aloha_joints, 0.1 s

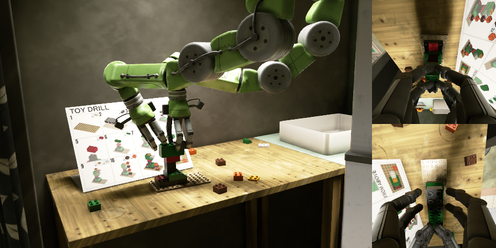R joints -34 9 30 66 132 131 17, 471 58 140, 1 -1 -100, -86 52 -1, 47, tips 18 -32 147, 18 32 146, -18 32 147, -18 -32 147. L joints 2 4 57 29 155 131 -78, 509 120 147, -23 -38 -90, 86 -51 0, 0, tips 18 7 145, 18 -6 146, -18 -7 144, -18 10 145. Torso joints 840. Base. Camera -233 901 427, 61 -77 -20, -79 -62 -4
[0.036, 0.077, 0.996, 0.498, 2.705, 2.279, -1.353, 0.00, 0.018, 0.007, 0.145, 0.018, -0.006, 0.146, -0.018, -0.007, 0.144, -0.018, 0.010, 0.145, -0.587, 0.156, 0.521, 1.144, 2.298, 2.290, 0.293, 0.38, 0.018, -0.032, 0.147, 0.018, 0.032, 0.146, -0.018, 0.032, 0.147, -0.018, -0.032, 0.147, 0.840, 0.000, 0.000, 0.000]

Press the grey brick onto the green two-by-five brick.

[0.035, 0.076, 0.996, 0.499, 2.705, 2.278, -1.352, 0.00, 0.018, 0.006, 0.145, 0.018, -0.003, 0.144, -0.018, -0.007, 0.144, -0.018, 0.009, 0.145, -0.587, 0.156, 0.520, 1.144, 2.298, 2.290, 0.293, 0.37, 0.018, -0.032, 0.147, 0.018, 0.032, 0.147, -0.018, 0.032, 0.147, -0.018, -0.032, 0.147, 0.840, 0.000, 0.000, 0.000]
